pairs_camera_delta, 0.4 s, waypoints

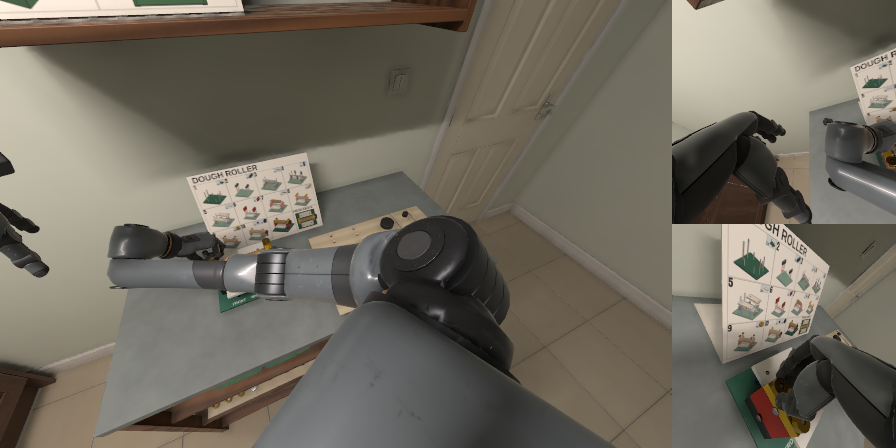R -387 104 695, 0 68 73, 64 -56 53, 15, tips 11 32 122, 25 65 124, 6 62 123, -13 41 58. L -476 37 348, 0 68 73, 80 44 -41, 96, tips 17 13 122, 29 -106 123, 6 -107 125, -18 -107 121. Base. Head -53 47. Camera 710, 0 -68 -73

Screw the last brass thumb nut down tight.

R: position x=-2 y=-1 z=+0 rotation rx=+0.0 ry=+0.3 rz=+0.4 grip=+5 thumb thumb_x=-1 thumb_y=-3 thumb_z=+0 index index_x=+0 index_y=+3 index_z=+0 middle middle_x=+0 middle_y=+3 middle_z=+0 ring ring_x=+0 ring_y=-1 ring_z=+2 | L: position x=-1 y=+0 z=+1 | base forward=+0 left=+0 turn_left=+0.0
